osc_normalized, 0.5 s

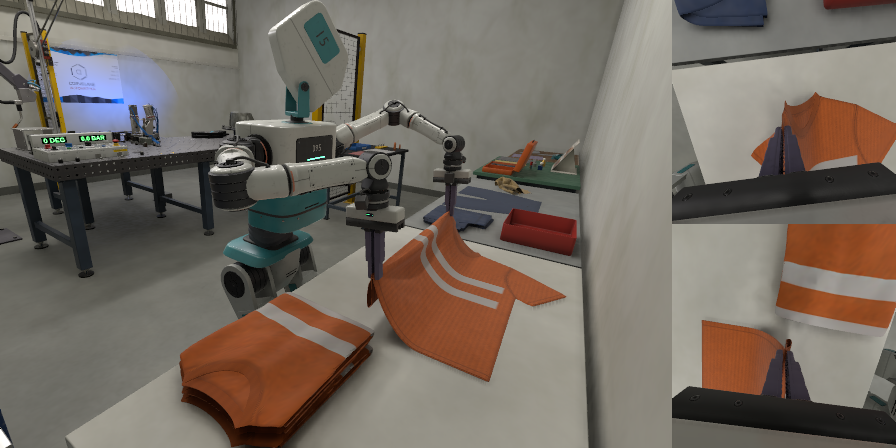R 482 -228 958, 11 0 -99, -99 4 -11, 6. L 506 403 958, 10 0 -99, 99 -3 10, 4. Base. Camera 772 -935 1349, -47 82 -34, 86 51 5

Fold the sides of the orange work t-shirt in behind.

[0.180, -0.004, 0.351, -0.005, -0.073, 0.002, 0.92, 0.180, -0.005, 0.349, -0.007, -0.077, 0.000, 1.00, 0.000, 0.000, 0.000]
